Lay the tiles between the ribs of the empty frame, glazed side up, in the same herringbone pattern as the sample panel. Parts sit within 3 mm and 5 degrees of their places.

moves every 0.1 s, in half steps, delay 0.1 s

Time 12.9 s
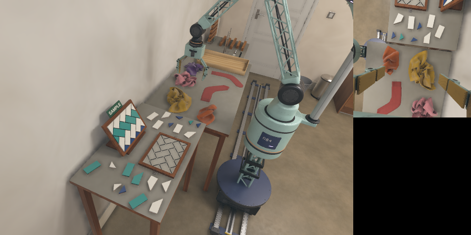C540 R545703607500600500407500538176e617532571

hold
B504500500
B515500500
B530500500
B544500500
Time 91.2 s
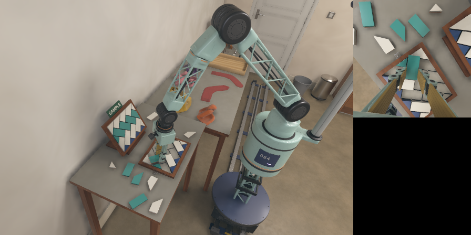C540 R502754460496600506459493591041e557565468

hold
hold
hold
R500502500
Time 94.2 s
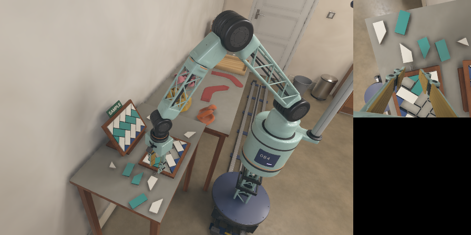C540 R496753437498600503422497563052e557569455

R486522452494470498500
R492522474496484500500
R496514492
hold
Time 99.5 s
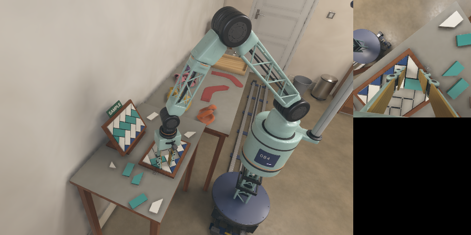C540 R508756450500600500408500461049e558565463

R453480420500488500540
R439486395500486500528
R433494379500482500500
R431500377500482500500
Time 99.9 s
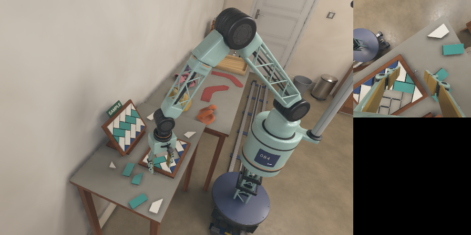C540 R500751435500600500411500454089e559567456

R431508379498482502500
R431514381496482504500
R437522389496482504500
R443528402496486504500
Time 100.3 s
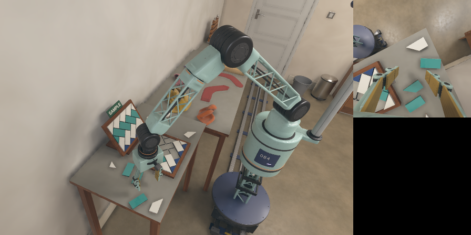C540 R486752410501600502418502443098e555578441

R461532434496490504500
R478530464
R492516488
hold
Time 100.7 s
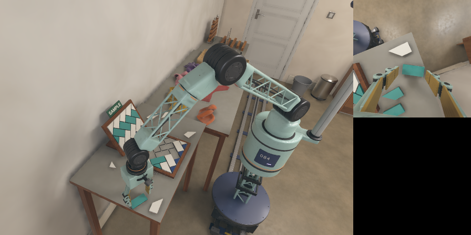C540 R478757395501600502423502437098e551590432

R500500502
hold
R500504502
R500516502
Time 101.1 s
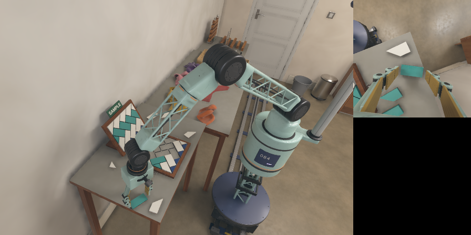C540 R478758395500600500422500437098e551590432

R500528502
R500530500
R500518500
R500508500
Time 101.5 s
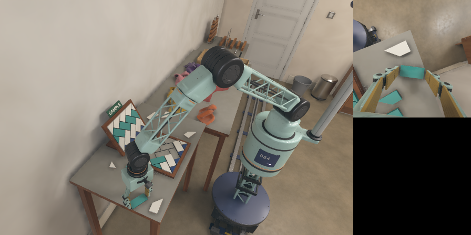C540 R478763395500600500422500437098e550592432

hold
hold
R500500500500498500486
R500500500
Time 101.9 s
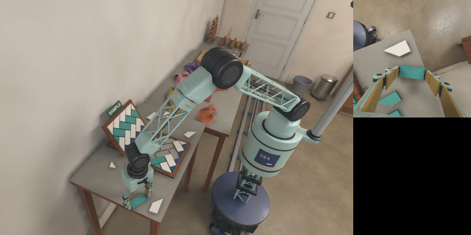C540 R478764395500600500423500437098e550593432

hold
hold
R500500500500500500493
hold
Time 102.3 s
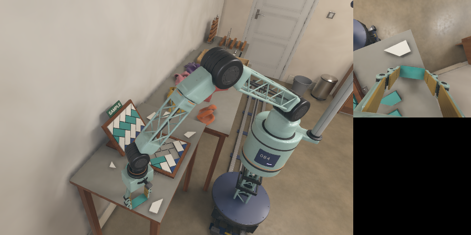C540 R478764395500600500423500436087e550593432

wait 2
R500482500
R500464502
R506452516500502500500
R512456536500504500500
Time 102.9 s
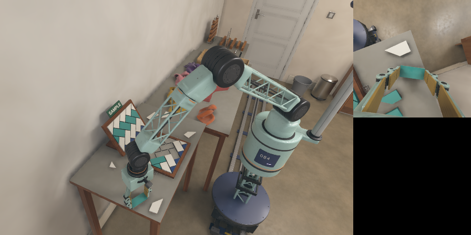C540 R478761395500600500423500436087e551591432

R523462570500508498500
R533466602500510498500
R541474620500512498500
R543480626500514498500
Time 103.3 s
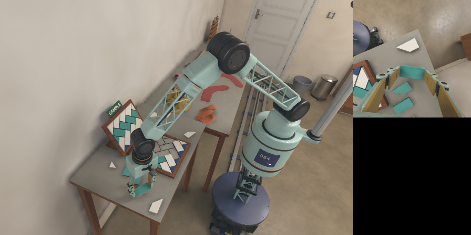C540 R482753408499600499420498440087e554580441

R543490624502514496500
R543496624504512496500
R543500624504512496500
R543502626504514496500
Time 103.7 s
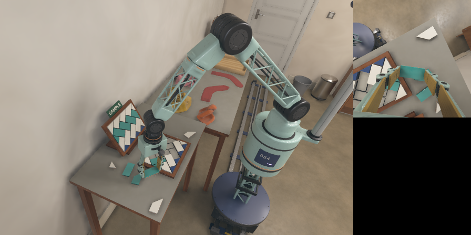C540 R491750434498600498415497448087e557569457

R541508626504514496500
R541514622504512496500
R537520610504510498500
R533526594504510498500
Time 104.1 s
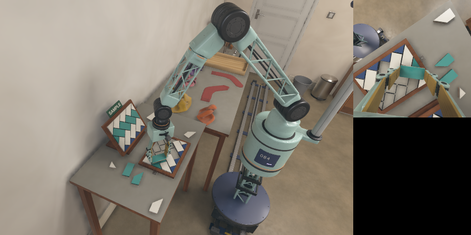C540 R499751459499600498410498456087e557564472

R523528564
R512526536504504498500
R502516512
hold
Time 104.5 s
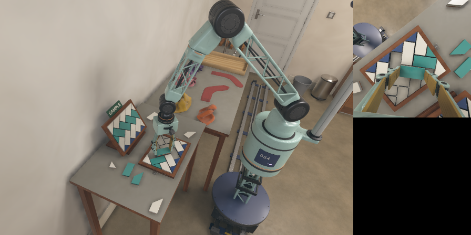C540 R504756474500600498408499461087e555565481

R500500500
hold
R500502500
R500510500
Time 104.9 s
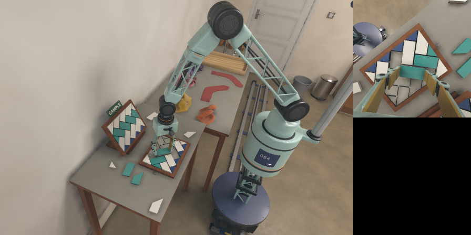C540 R504757474500600500408500461087e554566481

R500520500
R500520500
R500514500
hold
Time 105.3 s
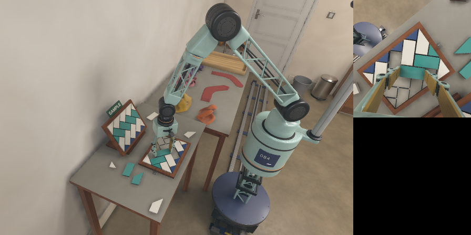C540 R504760474500600500408500461087e552568480

hold
hold
R500502500500500500510
R500502500500500500507
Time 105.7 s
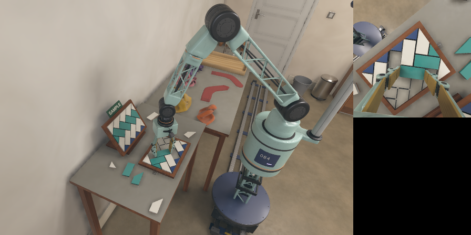C540 R504761474500600500408500461087e552568480

hold
hold
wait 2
R500484500
R496468498
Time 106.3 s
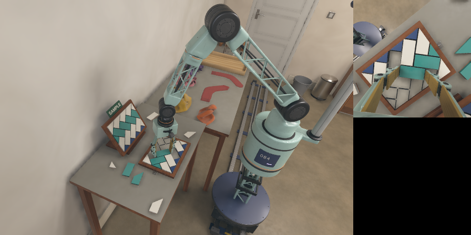C540 R504761474500600500408500461094e552569480

R480460492500498500500
R456466482500496500460
R416474469500492500460
R388478457500488500460
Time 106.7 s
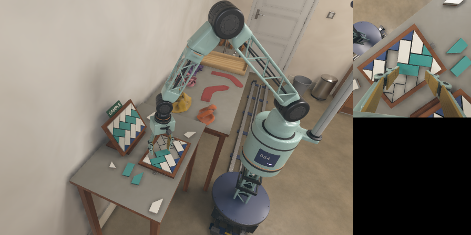C540 R498754472500600500409500459094e555565480

R372488449500486500500
R370494447500488502460
R370498449498488504469
R366504449498488504500
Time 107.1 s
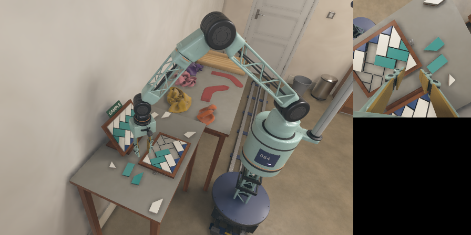C540 R473750462502600501413502451047e548575475

R368512449498486506500
R370516447498486506500
R380522453498488506500
R394530459498490506500
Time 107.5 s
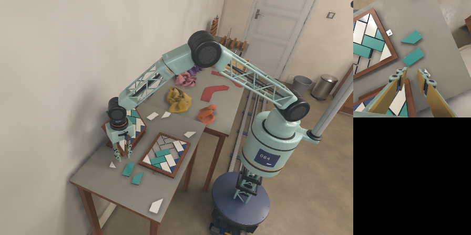C540 R446752451503600501418503443038e537593469

R428534473
R460530484498496508500
R484518494
hold
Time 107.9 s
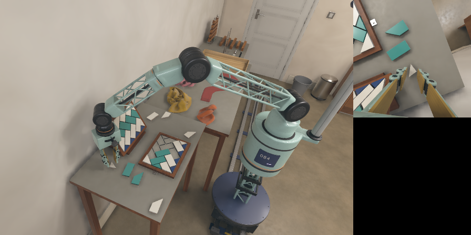C540 R433758446502600501420502439038e529610466

hold
hold
R500516500
R500530498
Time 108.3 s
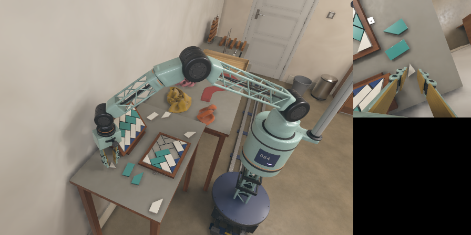C540 R433758446500600500420500439038e529609466

R500532498
R500520500
hold
hold
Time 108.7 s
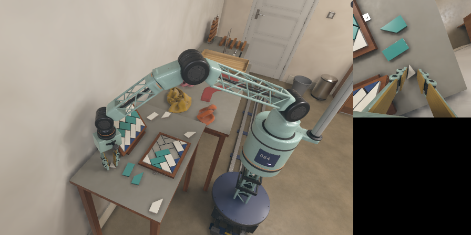C540 R433763446500600500420500439038e528612466

hold
R500500500500500500485
hold
hold
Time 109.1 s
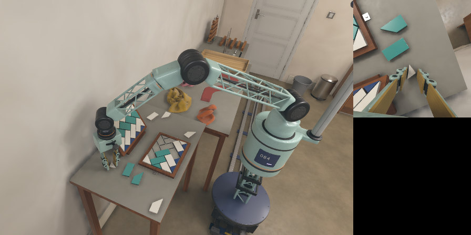C540 R433764446500600500420500439037e528612466

hold
R500500500500500500493
hold
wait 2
R500482500
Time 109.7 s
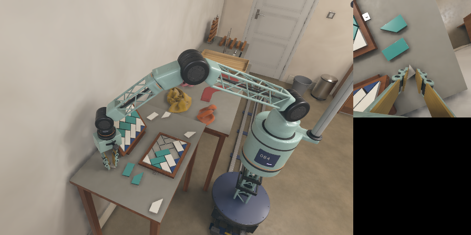C540 R433764446500600500420500439027e528612466

R504464500
R516452504500498500500
R534458510500492500500
R570462525500486498500
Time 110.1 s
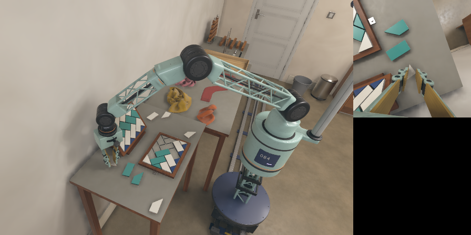C540 R435757447499600500421499439027e530607466

R600464541500480498500
R614472555500476498500
R615480565500476496500
R611490575502478492500
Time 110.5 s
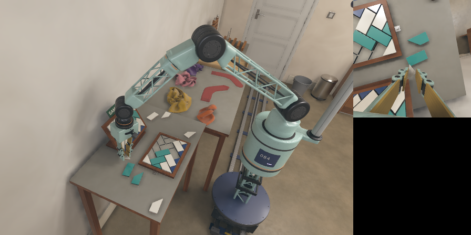C540 R455750455496600499431497427027e540587471

R607496581502478492500
R601500587502478494500
R597502593502480494500
R591504597502480494500
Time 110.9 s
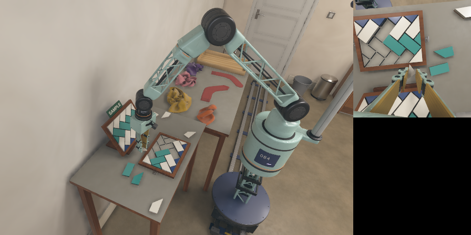C540 R476750472497600499443497418027e549573480

R587508599502480494500
R583512603502482496500
R581516605504484496500
R571520597504486496500
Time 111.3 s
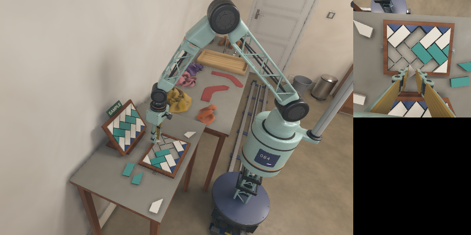C540 R494751493498600498455498411027e554565493

R559524585504486496500
R539526560
R520524534502494498500
R508516514
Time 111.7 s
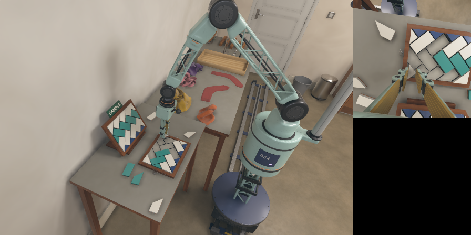C540 R505756508499600499462498408027e555564505

hold
hold
hold
R498500500
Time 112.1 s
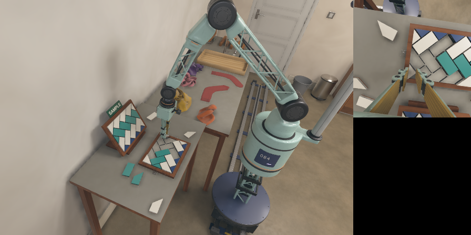C540 R505757509499600499463499407027e554565506

hold
hold
R498500500
hold
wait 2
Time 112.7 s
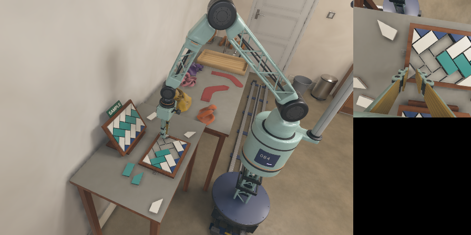C540 R505757509499600499463499407027e554565505

R500510500
R500520500
R500522500
R502514500
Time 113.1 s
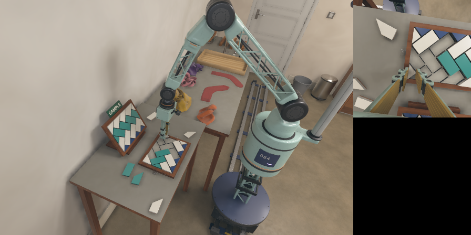C540 R505760509500600500463499407027e553566506

R500508498
hold
R498502500500500498500
hold
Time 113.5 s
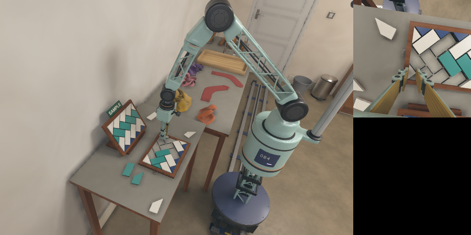C540 R505761509500600500463500407027e552568505

hold
R500500500500500500500
hold
hold
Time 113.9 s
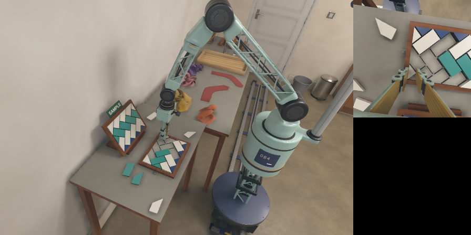C540 R505761509500600500463500407027e552568505

hold
R500500500500500500510
R500500500500500500508
hold
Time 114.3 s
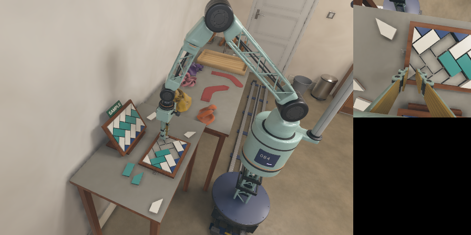C540 R505761509500600500463500407027e552568505

hold
hold
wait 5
R500500498
hold
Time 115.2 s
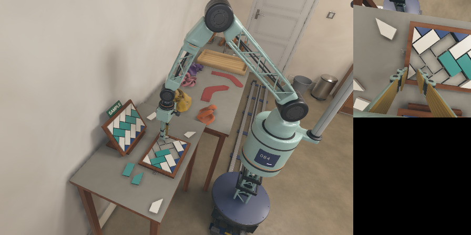C540 R505761509500600500463500407035e552568505

hold
hold
R500486500
R502472504500502500517
R502464516500512502500
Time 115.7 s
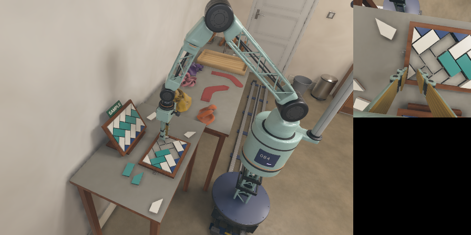C540 R505760509500600500463500407035e552567505

R502468536500526500500
R503472570500550500500
R503478600498570498500
R503486616498582500500
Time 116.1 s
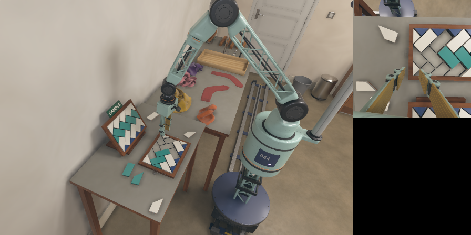C540 R505753516500600500446500416052e557562510

R505492618500584500500
R507498616502584498500
R505502618502584498500
R503510618504584498500
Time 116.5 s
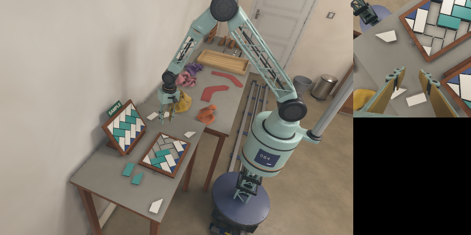C540 R507751540500600498408499461052e560562527

R505514616504582500500
R505524604504574500500
R505528588504560500500
R502528556504540500500
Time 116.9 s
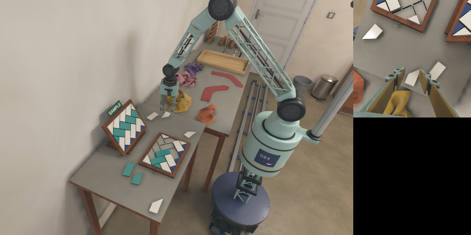C540 R507754563500600498402500518052e562567543

R500524528504520500500
R500516508504506500500
hold
hold
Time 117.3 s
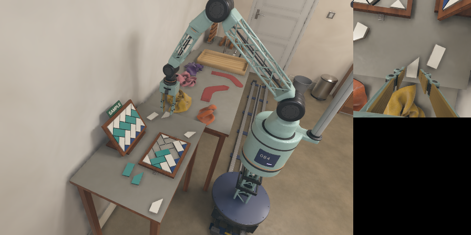C540 R508758571500600499407501537052e560571549

hold
R500514500
R500528500
R500530500
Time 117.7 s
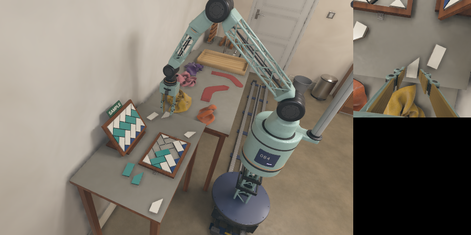C540 R508759571500600500407500537052e560571548

R500518500
R500506500
hold
hold
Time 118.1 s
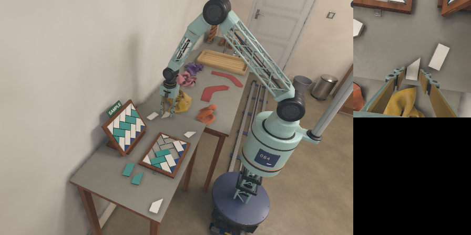C540 R508764571500600500407500536052e558574549

R500500500500500500485
hold
hold
hold
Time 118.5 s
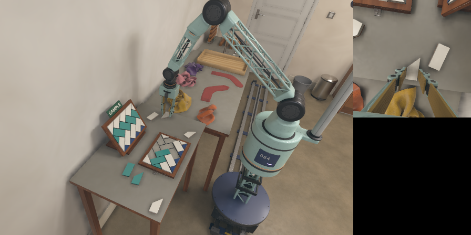C540 R508764571500600500407500536041e557575549

hold
R500498500500500500493
R500498500500500500504
hold
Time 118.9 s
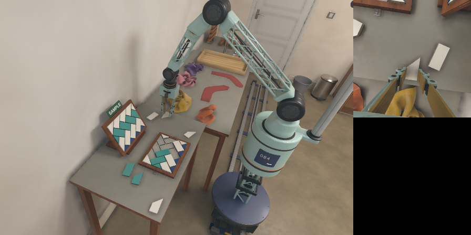C540 R508764571500600500407500536041e557575549

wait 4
R500482500
R500466498500502500500
R498454486500514500500
R496458470500528500500
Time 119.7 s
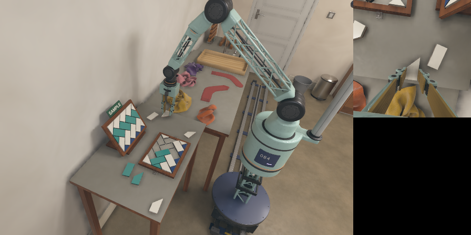C540 R508759571500600500407500538041e559572548

R496464448500548498500
R493470432500564498500
R491478422500572498500
R491484420498572500500
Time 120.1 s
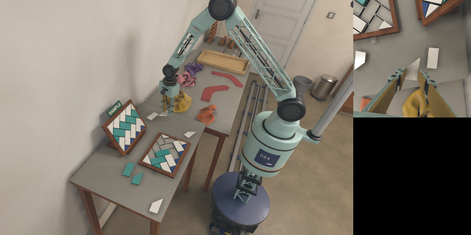C540 R507752559500600501428499569041e562566540

R491488422498572500500
R493492424498572500500
R493494424498572500500
R493496424498572500500
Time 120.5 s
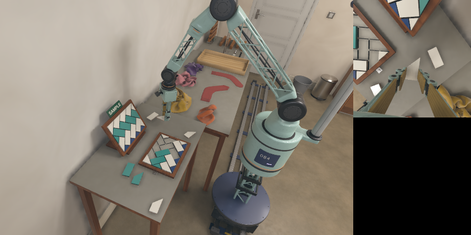C540 R505750543500600501472499596041e561562529

R491498424496572500500
R491500422496570500500
R491500424498570500500
R491504424498572500500
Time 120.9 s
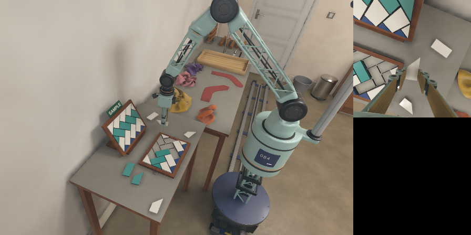C540 R503750527500600501523499597041e559562518

R491506424498572500500
R493508422498572502500
R493512422498570502500
R493520424498570500500
